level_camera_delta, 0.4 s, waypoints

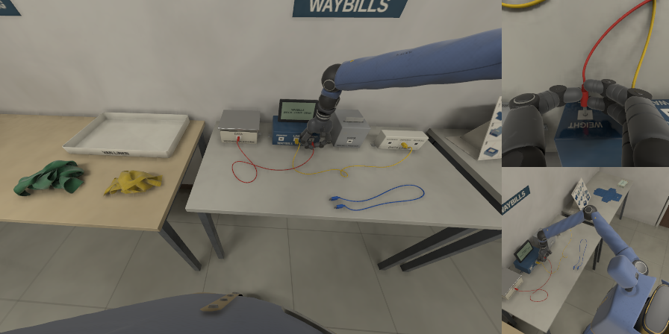R 316 600 697, 1 100 6, -99 0 15, 4, tips 0 -16 157, 15 7 161, -15 13 160. Base. Camera 638, 0 73 68, 100 0 0

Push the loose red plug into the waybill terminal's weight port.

R501500510500500500496t500520489i500482488m500482490 B500500500
